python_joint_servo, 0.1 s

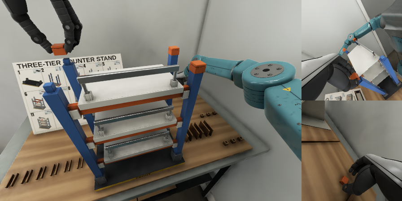R joints 107 30 -120 37 -50 43 155, 737 -333 877, 0 0 -100, 94 35 0, 38, tips 15 20 124, 21 73 125, 4 73 125. L joints 128 26 -71 69 126 -94 -30, 491 81 1216, 0 -1 -100, 0 100 -1, 17, tips 15 -32 124, 20 -64 125, 4 -64 125. Torso joints 214. Base. Head -16 38. Camera 192 -24 1279, 76 -22 -61, -27 -96 0
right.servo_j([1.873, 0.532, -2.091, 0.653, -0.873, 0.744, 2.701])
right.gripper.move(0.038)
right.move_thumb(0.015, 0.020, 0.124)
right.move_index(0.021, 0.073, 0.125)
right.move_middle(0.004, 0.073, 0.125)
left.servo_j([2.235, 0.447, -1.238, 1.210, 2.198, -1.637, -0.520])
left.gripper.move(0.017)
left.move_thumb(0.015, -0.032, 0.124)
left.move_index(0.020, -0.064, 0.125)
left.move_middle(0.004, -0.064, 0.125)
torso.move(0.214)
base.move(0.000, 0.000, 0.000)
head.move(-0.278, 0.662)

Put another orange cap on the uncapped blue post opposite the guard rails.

left.servo_j([2.232, 0.450, -1.237, 1.219, 2.199, -1.632, -0.515])
left.gripper.move(0.002)
left.move_thumb(0.017, -0.048, 0.119)
left.move_index(0.020, -0.053, 0.122)
left.move_middle(0.004, -0.058, 0.123)
